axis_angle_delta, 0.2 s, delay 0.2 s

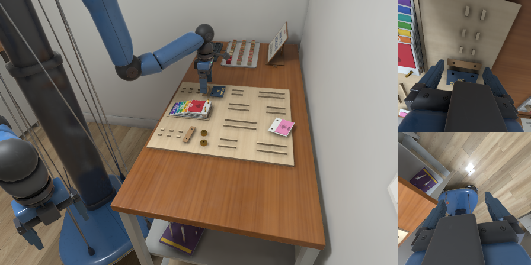R 474 -166 90, 0 0 -100, 0 -100 0, 94. L 171 557 49, 0 0 -100, -58 81 0, 94. Base. Camera 940 -117 626, -60 48 -64, 66 75 -5

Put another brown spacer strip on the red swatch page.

right position: 0.0 0.0 0.0
left position: 0.0 0.0 -0.6; rotation: 0.97 0.23 0.10 0.1
base: 0.0 0.0 0.0
